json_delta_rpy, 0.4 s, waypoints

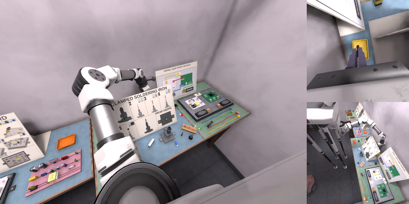R 858 -184 129, 6 -35 -93, -99 -14 -1, 5. Base. Camera 247 -24 682, 67 -21 -71, -30 -95 0

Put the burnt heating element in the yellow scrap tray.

{"arm": {"position": {"x": -0.5, "y": 0.2, "z": -57.1}, "rotation": {"roll": 0.1, "pitch": 0.3, "yaw": 0.5}, "grip": 0.00}, "base": {"forward": -0.2, "left": -0.1, "turn_left": 0.0}}
